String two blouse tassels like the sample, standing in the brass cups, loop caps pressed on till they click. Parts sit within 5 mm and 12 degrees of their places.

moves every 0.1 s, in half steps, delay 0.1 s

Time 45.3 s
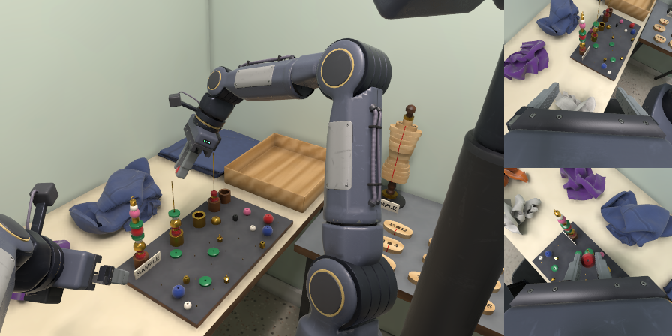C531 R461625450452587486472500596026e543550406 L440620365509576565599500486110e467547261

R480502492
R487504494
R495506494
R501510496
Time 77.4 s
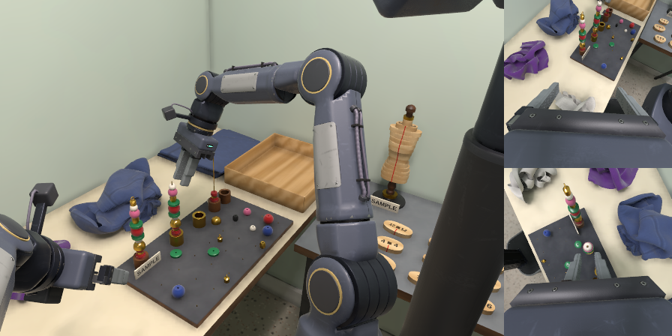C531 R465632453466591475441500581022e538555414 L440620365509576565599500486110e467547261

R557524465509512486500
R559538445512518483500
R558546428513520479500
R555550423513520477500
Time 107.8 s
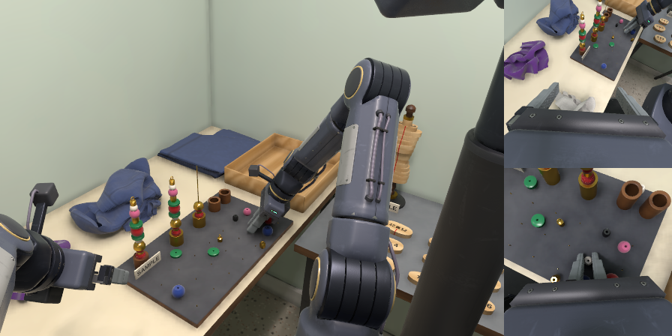C531 R505675462450587503507500600015e558561420 L440620365509576565599500486110e467547261

R501498498500500500504
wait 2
R503486499
R500472500
R492448500500498500500
R481430500500496500500
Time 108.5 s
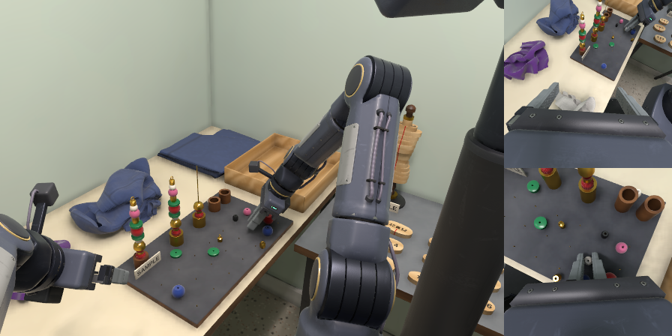C531 R505671462450587503507500600015e557559418 L440620365509576565599500486110e467547261

R465416504500494500500
R450414505500490500500
R443418508500490500500
R438418510500490500500
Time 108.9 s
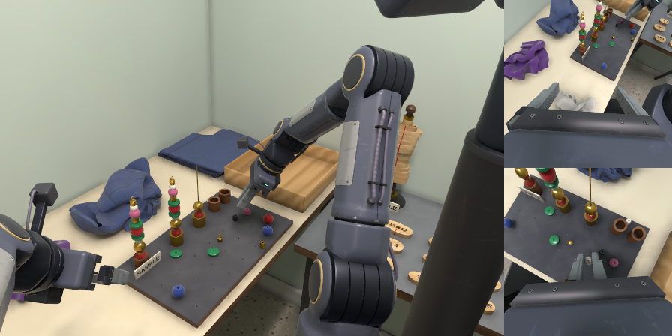C531 R496654463450587500501500600015e554553411 L440620365509576565599500486110e467547261

R436420510500488500500e492498498
R436420510502488501500
R445428508502492501500
R448434507499492502500
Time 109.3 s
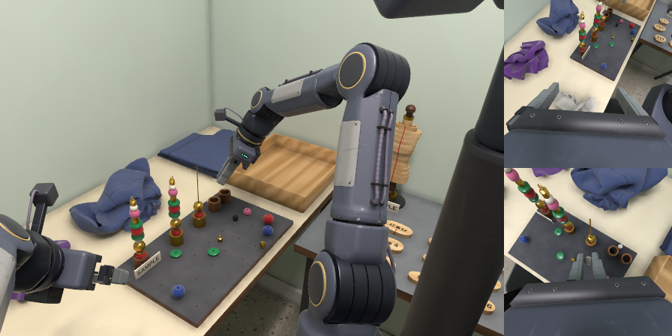C531 R483637466451587497493500600015e552552409 L440620365509576565599500486110e467547261

R459448504499494502500
R470462503500496500500
R479472502
R487482500
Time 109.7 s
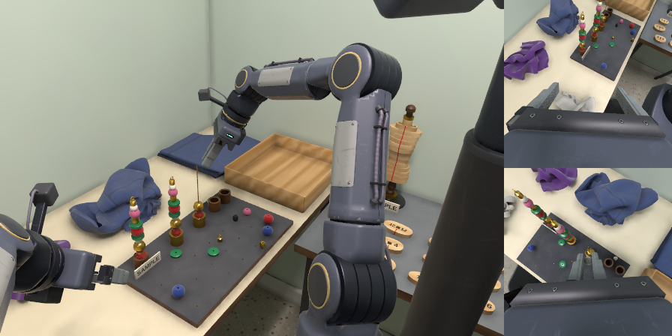C531 R475628467451587495489500599015e549553411 L440620365509576565599500486110e467547261

hold
hold
hold
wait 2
R489498496
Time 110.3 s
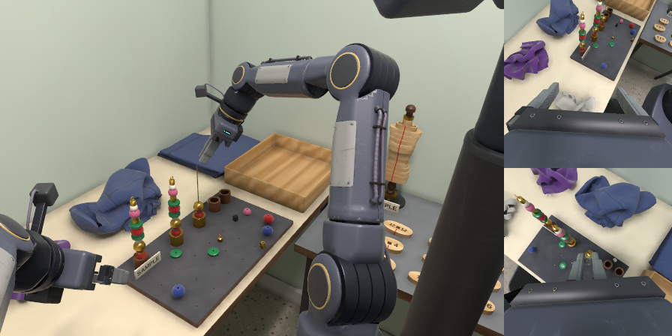C531 R474626468451587495489500599015e548553411 L440620365509576565599500486110e467547261

R478498495
R476500495
R482502497
R489502496
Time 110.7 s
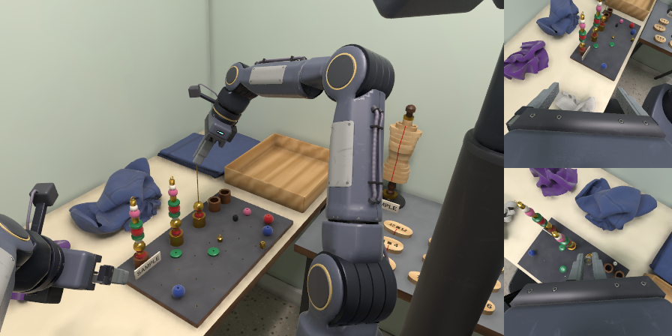C531 R469627467451587495489500599015e547554412 L440620365509576565599500486110e467547261

R497506497
R501514498
R501524498
R501544498
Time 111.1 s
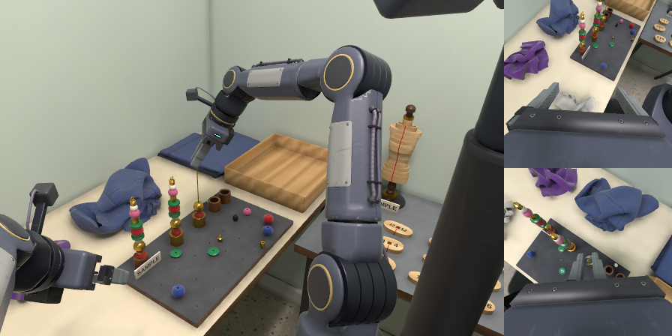C531 R468629467451587495489500599015e546554413 L440620365509576565599500486110e467547261

R503566499
R503582499
R501590498
R501576496
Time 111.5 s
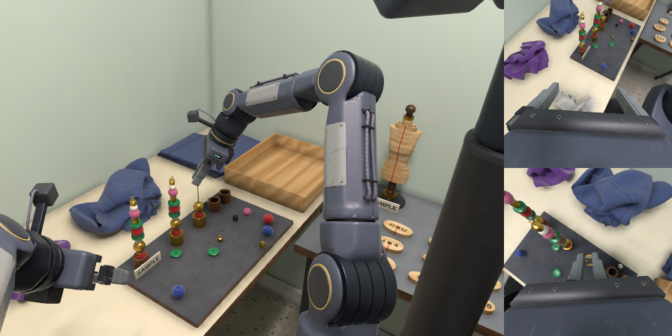C531 R468644467451587495489500599015e545558417 L440620365509576565599500486110e467547261

R501558496502500501514e500524527
R503536499e502518520
R503518499
hold
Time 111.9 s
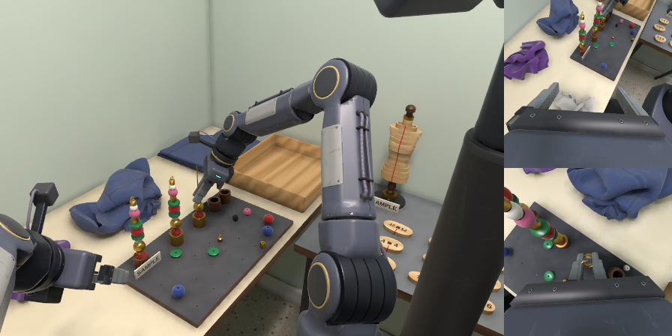C531 R468656467450587495489500599017e544562423 L440620365509576565599500486110e467547261

hold
hold
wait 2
R513496498
R527492500500500500512
